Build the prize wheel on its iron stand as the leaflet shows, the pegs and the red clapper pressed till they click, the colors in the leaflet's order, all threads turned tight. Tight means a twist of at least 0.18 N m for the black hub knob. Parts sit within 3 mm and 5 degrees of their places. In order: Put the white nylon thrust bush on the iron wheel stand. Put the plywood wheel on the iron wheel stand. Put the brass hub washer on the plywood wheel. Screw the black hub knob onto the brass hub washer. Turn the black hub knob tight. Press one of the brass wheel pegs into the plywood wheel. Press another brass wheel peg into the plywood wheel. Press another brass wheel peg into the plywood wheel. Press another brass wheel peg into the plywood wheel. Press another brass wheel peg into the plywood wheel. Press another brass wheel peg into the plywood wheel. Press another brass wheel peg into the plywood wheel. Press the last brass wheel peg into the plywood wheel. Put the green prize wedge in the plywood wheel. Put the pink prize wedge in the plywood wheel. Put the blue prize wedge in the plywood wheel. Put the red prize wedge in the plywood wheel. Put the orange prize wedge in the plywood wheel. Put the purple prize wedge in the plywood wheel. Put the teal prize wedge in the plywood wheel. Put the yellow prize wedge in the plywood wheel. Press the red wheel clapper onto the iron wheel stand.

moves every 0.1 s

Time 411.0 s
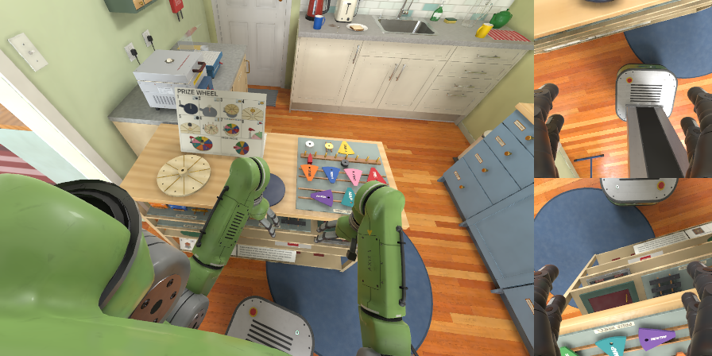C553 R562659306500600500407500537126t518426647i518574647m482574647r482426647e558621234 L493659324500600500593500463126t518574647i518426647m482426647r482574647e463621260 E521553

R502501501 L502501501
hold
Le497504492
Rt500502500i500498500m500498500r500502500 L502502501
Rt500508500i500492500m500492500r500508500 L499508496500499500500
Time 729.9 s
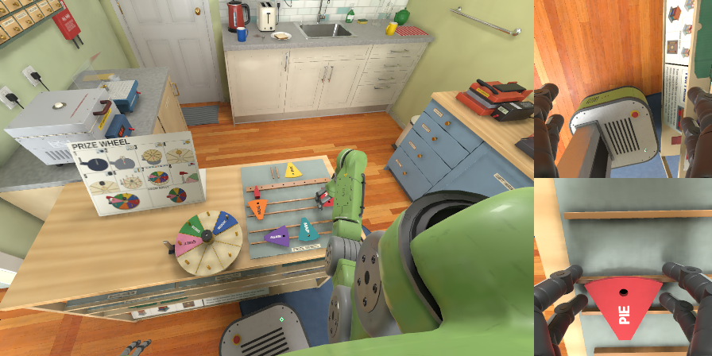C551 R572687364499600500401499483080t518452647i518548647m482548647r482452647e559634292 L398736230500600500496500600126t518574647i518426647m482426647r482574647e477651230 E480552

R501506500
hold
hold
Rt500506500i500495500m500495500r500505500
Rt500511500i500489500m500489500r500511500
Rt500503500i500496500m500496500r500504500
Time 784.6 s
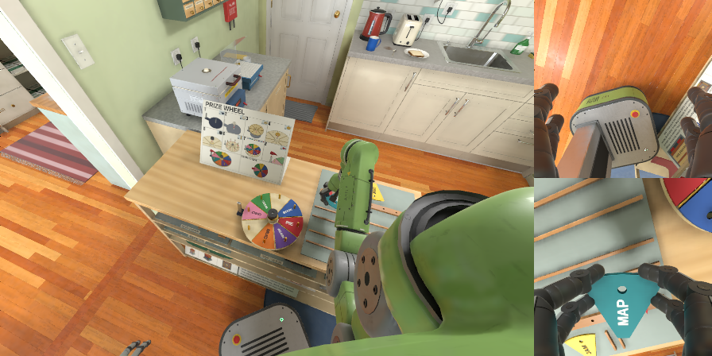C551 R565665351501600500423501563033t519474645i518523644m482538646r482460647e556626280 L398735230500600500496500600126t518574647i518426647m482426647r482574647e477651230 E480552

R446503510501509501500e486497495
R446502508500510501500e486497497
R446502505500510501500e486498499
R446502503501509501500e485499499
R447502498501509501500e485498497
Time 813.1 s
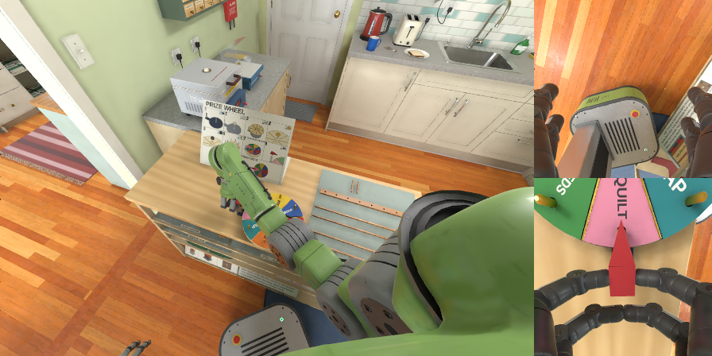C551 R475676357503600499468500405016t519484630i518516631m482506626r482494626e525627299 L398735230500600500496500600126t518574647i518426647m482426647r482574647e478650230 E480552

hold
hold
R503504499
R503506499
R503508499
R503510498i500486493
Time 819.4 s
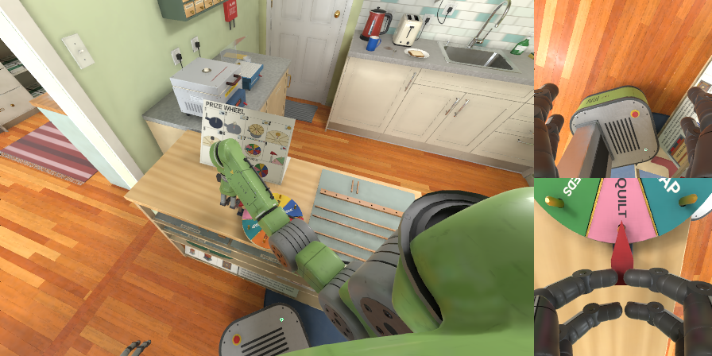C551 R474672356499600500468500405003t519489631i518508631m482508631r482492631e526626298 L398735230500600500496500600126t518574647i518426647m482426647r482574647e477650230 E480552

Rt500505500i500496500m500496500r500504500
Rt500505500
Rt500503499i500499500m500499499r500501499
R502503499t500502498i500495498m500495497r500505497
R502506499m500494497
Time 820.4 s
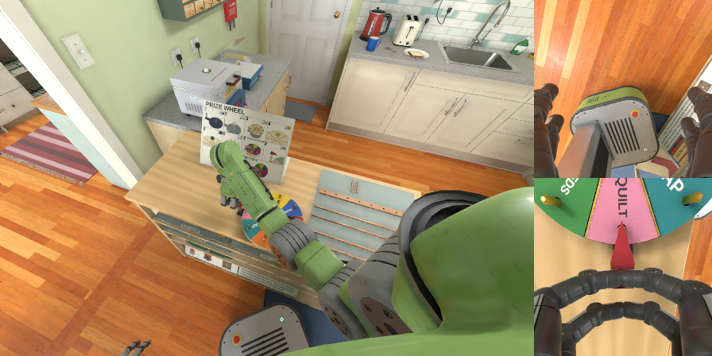C551 R474673357499600501468501405000t519493629i518504629m482505631r482494631e526627299 L398735231500600501496499600126t518574647i518426647m482426647r482574647e477651230 E480552

R502514499t500519485m500470472
R502517499i500471476
R502519499t500519486
hold
hold
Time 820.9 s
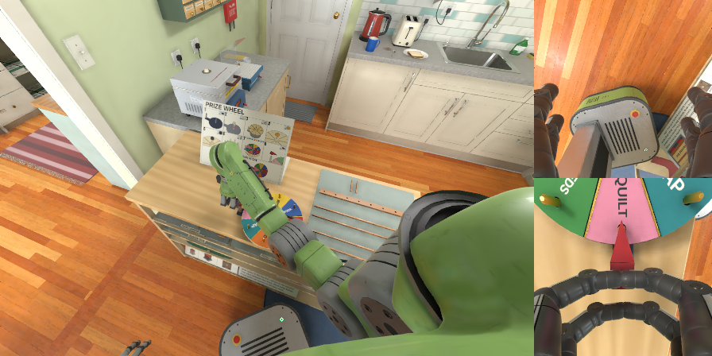C551 R473674358500600501468501405000t519494628i518504628m482505630r482495630e525627300 L398735231500600501496499600126t518574647i518426647m482426647r482574647e476651232 E480552

R502507499i500472477
R503495499t500518488i500472478m500471473r500529474
R504478500t500509495i500483490m500481486r500519487
R508461500t500488506i500510505m500508503r500492503
R522462499t500472509i500532509m500530508r500470508
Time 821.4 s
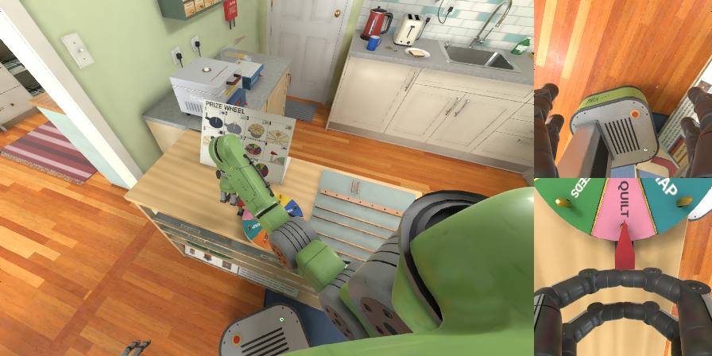C552 R475668356500600500468500405000t519494629i518503629m482505631r482495630e527623298 L399735230500600500496500600126t518574647i518426647m482426647r482574647e478650229 E480552

R538472500i500535509m500533508r500467508
R550485502t499479504e513483491 Le481503501
R556495504m500513501e516487490
R558501505e516492489 Le480502502
R558502505
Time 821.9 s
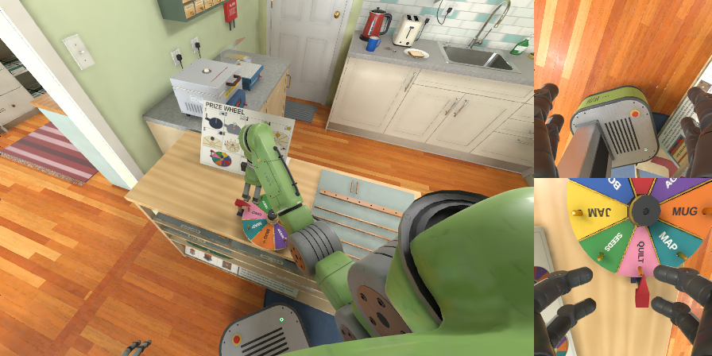C551 R499658358499600501468500405058t518464638i518538639m482538639r482463638e538619293 L398736230500600500496500600126t518574647i518426647m482426647r482574647e477651230 E480552

R558502504
R558501503t500499500
R558502503
R559502504
R559502504
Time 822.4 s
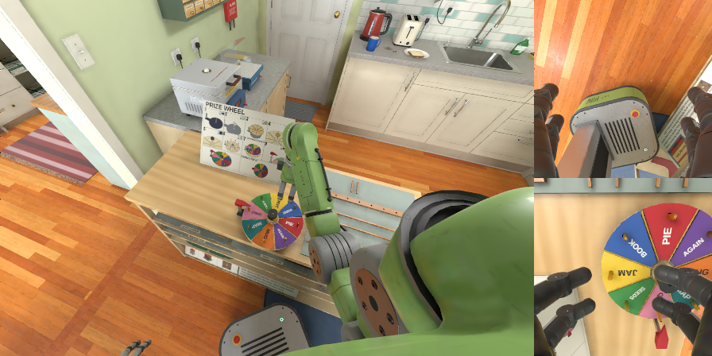C551 R528658360498600501468500405060t518463638i518538639m482538639r482462638e548619289 L398736230500600500496500600126t518574647i518426647m482426647r482574647e477651230 E480552

R558502504
R558502504
R557501505
R556501505
R553503504
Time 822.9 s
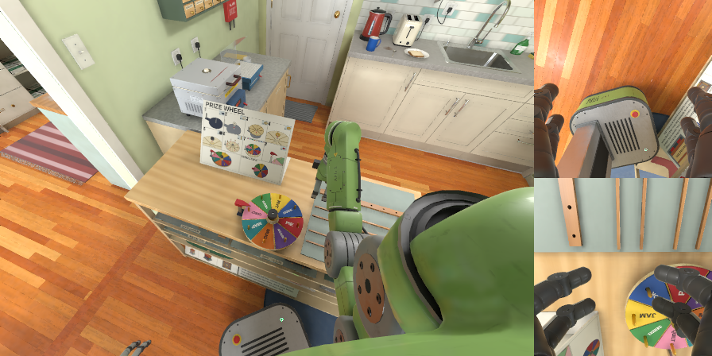C551 R554657361498600501468500405060t518462638i518538639m482538639r482462638e555617289 L398736230500600500496500600126t518574647i518426647m482426647r482574647e477651230 E480552

R543503503
R529502502
R515501502
hold
R502502501
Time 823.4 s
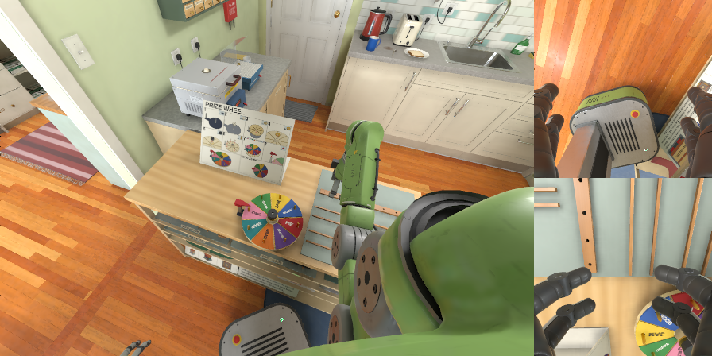C551 R570657362499600500468500405060t518462638i518538639m482538639r482462638e559616291 L398736230500600500496500600126t518574647i518426647m482426647r482574647e477651230 E480552

hold
hold
hold
R501503501
R501503502
hold
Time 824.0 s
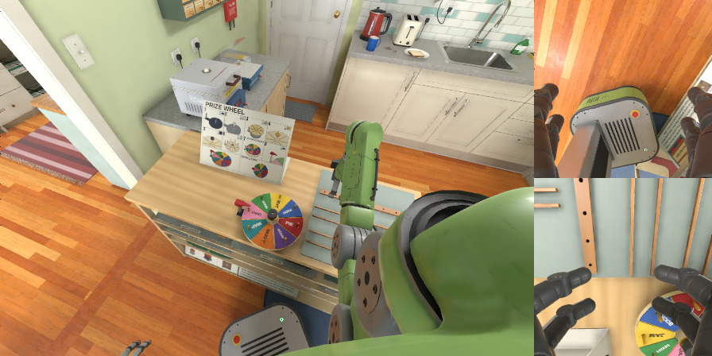C551 R570658362499600501468500405060t518462638i518538639m482538639r482462638e559616291 L398736230500600500496500600126t518574647i518426647m482426647r482574647e477651230 E480552

hold
hold
hold
hold
hold
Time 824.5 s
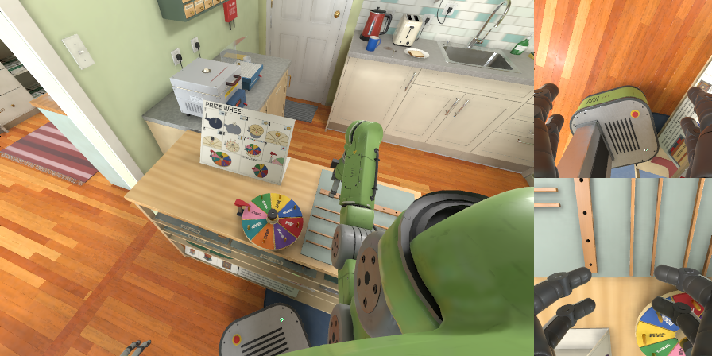C551 R570658362499600501468500405060t518462638i518538639m482538639r482462638e559616291 L398736230500600500496500600126t518574647i518426647m482426647r482574647e477651230 E480552

hold
hold
hold
hold
hold
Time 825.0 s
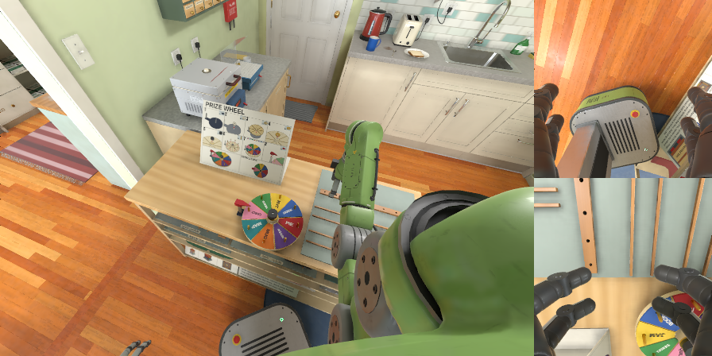C551 R570658362499600501468500405060t518462638i518538639m482538639r482462638e559616291 L398736230500600500496500600126t518574647i518426647m482426647r482574647e477651230 E480552

done
